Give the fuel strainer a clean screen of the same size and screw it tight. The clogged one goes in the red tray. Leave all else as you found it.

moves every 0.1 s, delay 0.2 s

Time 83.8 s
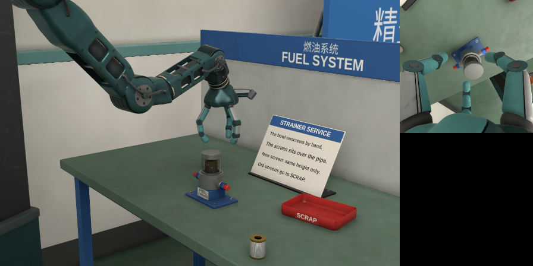C515 R520599618503600495458497409081t500451653i542524652m458524652e463557562

R497500503502502501500
hold
hold
hold
B498500500
B489500500
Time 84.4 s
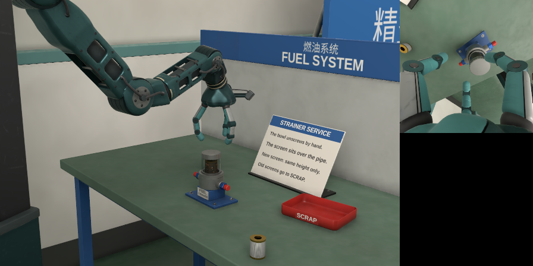C515 R517599620500600500454500411081t500451653i542524652m458524652e462558561

B477500500
B471500500
B477500500
hold
hold
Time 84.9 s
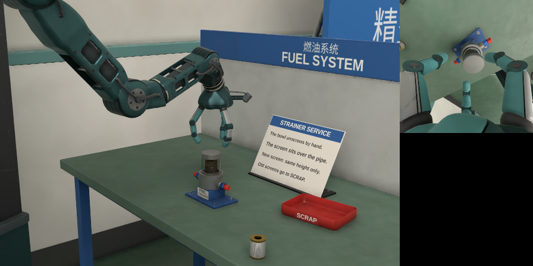C515 R514599614500600500454500411081t500451653i542524652m458524652e459558554

hold
hold
hold
hold
hold
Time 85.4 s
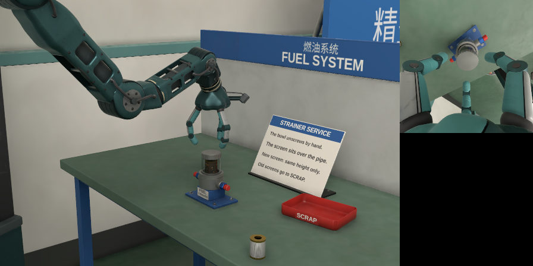C515 R513600612500600499454499411081t500451653i542524652m458524652e457558552

hold
hold
hold
R500504501498503501500t500505500i496498500m504498500
R499505500496507503500t500504500i495497500m505497500
